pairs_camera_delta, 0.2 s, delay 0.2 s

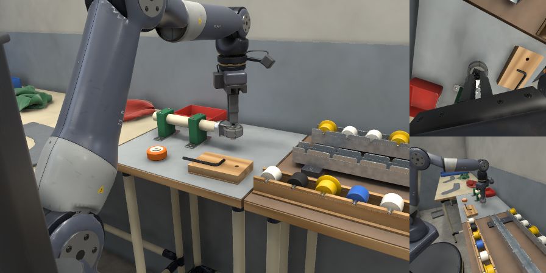R 70 -48 912, 4 93 36, 11 36 -93, 12. Base. Camera 384, -5 -93 -37

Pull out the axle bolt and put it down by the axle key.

position x=+0 y=-2 z=-1 rotation rx=-1.9 ry=-35.4 rz=-14.0 grip=-12
